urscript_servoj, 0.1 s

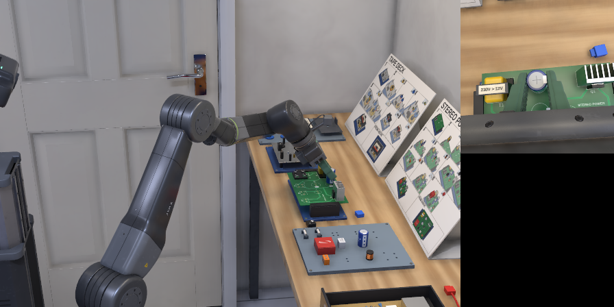R joints -48 48 55 -33 55 -117, 659 443 879, 60 -1 -80, -1 -100 0, 23. Torso joints 249. Base. Camera 201 -1219 1728, 9 90 -42, 99 -11 -1
servoj([-0.8363, 0.8322, 0.9615, -0.5724, 0.9627, -2.0502])
rq_move(201)
set_torso([0.249])
set_base([0.000, 0.000, 0.0000])

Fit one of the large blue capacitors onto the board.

servoj([-0.8367, 0.8388, 0.9714, -0.5764, 0.9513, -2.0405])
rq_move(255)
set_base([0.000, 0.000, -0.0001])
